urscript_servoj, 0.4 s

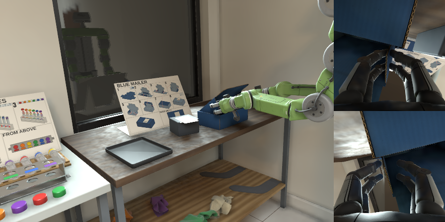R joints -8 -16 35 70 9 -20 -76, 662 -109 115, 94 16 -31, -9 97 22, 32, tips 18 -25 146, 18 24 147, -18 24 147, -18 -24 147. L joints -8 -7 15 85 11 -25 -76, 660 109 113, 94 -16 -31, 10 97 -22, 0, tips 18 6 145, 18 -6 146, -18 -7 146, -18 5 145. Torso joints 713. Base. Camera -193 1088 426, 77 -59 -24, -62 -78 -7
servoj([-0.1416, -0.2790, 0.6162, 1.2271, 0.1632, -0.3535, -1.3270]) # right
rq_move(190) # right
set_thumb([0.018, -0.025, 0.146]) # right
set_index([0.018, 0.024, 0.147]) # right
set_middle([-0.018, 0.024, 0.147]) # right
set_ring([-0.018, -0.024, 0.147]) # right
servoj([-0.1366, -0.1194, 0.2680, 1.4773, 0.2003, -0.4297, -1.3253]) # left
rq_move(255) # left
set_thumb([0.018, 0.006, 0.145]) # left
set_index([0.018, -0.006, 0.146]) # left
set_middle([-0.018, -0.007, 0.146]) # left
set_ring([-0.018, 0.005, 0.145]) # left
set_torso([0.713])
set_base([0.000, 0.000, 0.0000])

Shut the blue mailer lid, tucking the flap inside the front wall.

servoj([-0.0653, -0.3095, 0.5766, 1.3310, 0.6388, -0.4505, -1.7477]) # right
rq_move(188) # right
set_thumb([0.018, -0.024, 0.146]) # right
set_middle([-0.018, 0.024, 0.146]) # right
servoj([-0.1355, -0.1193, 0.2673, 1.4772, 0.2103, -0.4278, -1.3318]) # left
set_thumb([0.018, -0.023, 0.126]) # left
set_index([0.018, 0.035, 0.113]) # left
set_middle([-0.018, 0.035, 0.111]) # left
set_ring([-0.018, -0.031, 0.119]) # left
set_base([0.000, 0.000, -0.0001])
